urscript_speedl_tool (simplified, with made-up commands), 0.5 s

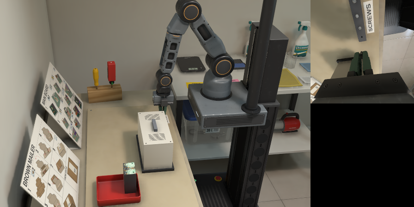R 53 1012 1582, -1 100 0, 99 1 14, 8. Base. Camera 1920, 1 52 85, 100 -2 0

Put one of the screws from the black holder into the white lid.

speedl(in_tool([-0.125, -0.022, -0.150, 0.00, 0.00, 0.00]), a=5)
rq_move(254)
set_base([0.000, 0.000, 0.000])
